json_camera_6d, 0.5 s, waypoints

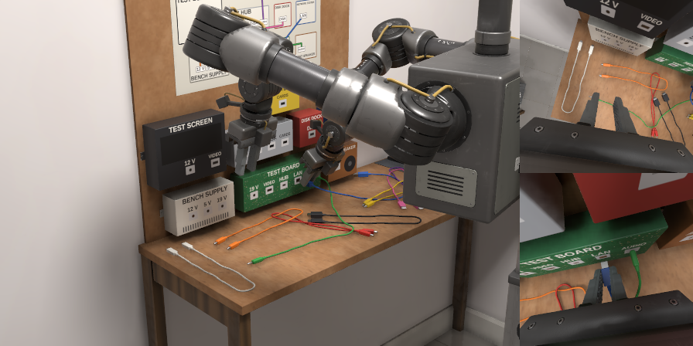R 128 19 1994, -36 62 70, 76 -24 61, 14. L -32 -13 1673, -16 85 51, 69 -27 67, 26. Base. Camera 780, -2 -94 -35
{"right": {"position": [0.128, 0.019, 1.994], "rotation": [-0.545, -0.746, 0.382, 0.758, -0.243, 0.605], "gripper": 0.014}, "left": {"position": [-0.032, -0.013, 1.673], "rotation": [-0.701, -0.459, 0.546, 0.694, -0.266, 0.669], "gripper": 0.026}, "base": [0.000, 0.000, 0.000]}

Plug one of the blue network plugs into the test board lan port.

{"right": {"position": [0.119, 0.016, 2.003], "rotation": [-0.545, -0.747, 0.381, 0.758, -0.243, 0.606], "gripper": 0.008}, "left": {"position": [-0.031, -0.013, 1.673], "rotation": [-0.701, -0.459, 0.546, 0.694, -0.266, 0.669], "gripper": 0.026}, "base": [0.000, 0.000, 0.000]}
